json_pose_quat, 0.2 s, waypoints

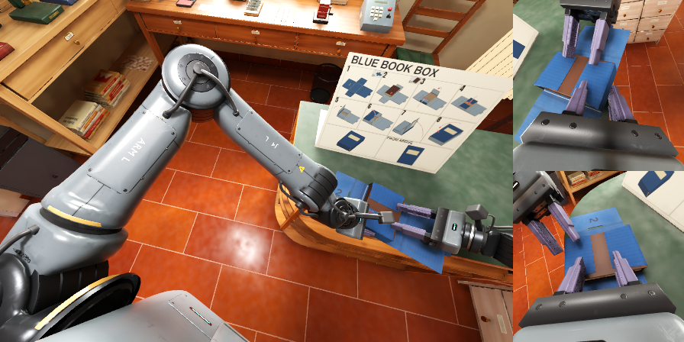R 515 -269 889, 4 81 -59, 100 -5 0, 51. L 452 -204 885, 36 -71 -61, -93 -24 -27, 40. Base. Camera 212 32 1420, 36 22 -91, 52 -85 0
{"right": {"position": [0.515, -0.269, 0.889], "rotation": [0.312, -0.644, -0.616, -0.329], "gripper": 0.051}, "left": {"position": [0.452, -0.204, 0.885], "rotation": [0.161, 0.671, -0.596, 0.410], "gripper": 0.040}, "base": [0.000, 0.000, 0.000]}

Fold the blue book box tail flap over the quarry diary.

{"right": {"position": [0.514, -0.269, 0.886], "rotation": [0.311, -0.645, -0.616, -0.327]}, "left": {"position": [0.451, -0.203, 0.885]}}
